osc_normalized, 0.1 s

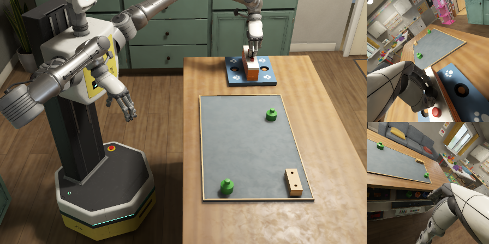R 379 -218 196, 0 0 -100, 98 -21 0, 104, tips 9 -10 133, 25 112 135, 7 113 135, -11 113 131. L 632 523 120, 1 0 -100, -51 86 0, 27, tips 15 -29 134, 26 -72 135, 6 -71 135, -11 -47 60. Base. Camera 1110 -1109 1052, -36 68 -63, 89 45 -2

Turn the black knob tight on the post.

[0.000, 0.000, 0.000, 0.000, 0.000, 0.000, -1.00, 0.000, 0.000, 0.000, 0.000, 0.000, 0.000, 0.000, 0.000, 0.000, 0.000, 0.000, 0.000, 0.004, 0.005, 0.001, -0.007, 0.000, -0.305, 0.78, 0.000, 0.000, 0.000, 0.000, 0.000, 0.000, 0.000, 0.000, 0.000, 0.000, 0.000, 0.000, 0.000, 0.000, 0.000]
